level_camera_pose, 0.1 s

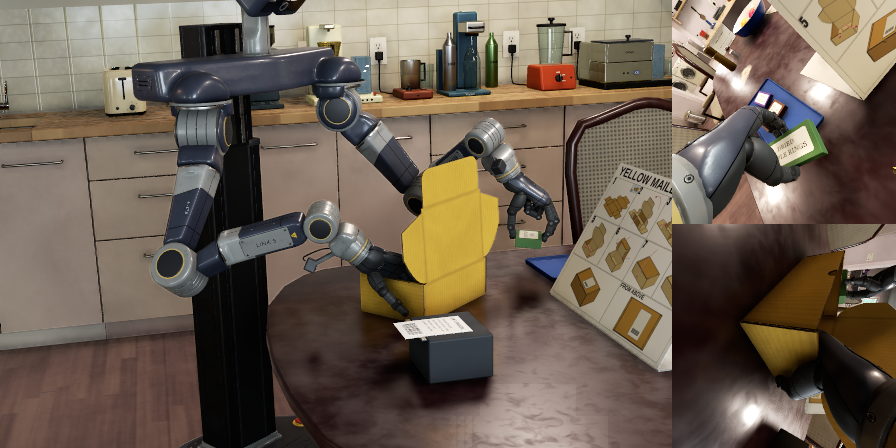R 112 596 1695, 43 74 -51, 66 13 74, 5, tips 12 37 123, 21 57 124, 4 57 124, -12 56 121, -28 57 109. L 405 528 1973, -7 100 7, -99 -7 11, 52, tips 15 -12 124, 23 -78 125, 6 -79 125, -10 -42 57, -22 -41 52. Base. Camera 1368, -1 24 97, 100 4 0
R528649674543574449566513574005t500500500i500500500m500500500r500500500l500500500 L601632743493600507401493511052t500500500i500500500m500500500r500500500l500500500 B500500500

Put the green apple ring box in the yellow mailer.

R528652673543574448565513574000t505517494i499492497m500499499 L595629744492599506404491528037t500487499i499506499m500506499l500499499
